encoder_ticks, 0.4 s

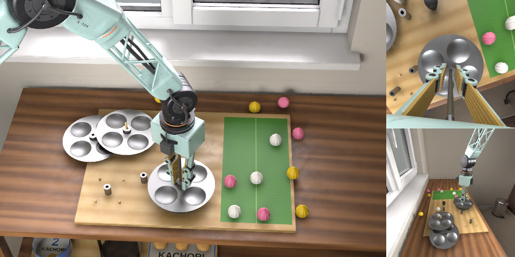R joints 61 53 99 0 28 -32, 416 -707 80, 0 0 -100, -48 -87 0, 25. Torso joints 227. Base. Camera -662 -857 1509, 66 7 -75, 8 -100 -2
2747,2648,3177,2049,2367,1678,25,227,0,0,2048

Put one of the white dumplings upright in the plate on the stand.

2747,2649,3178,2051,2364,1676,46,228,0,0,2048
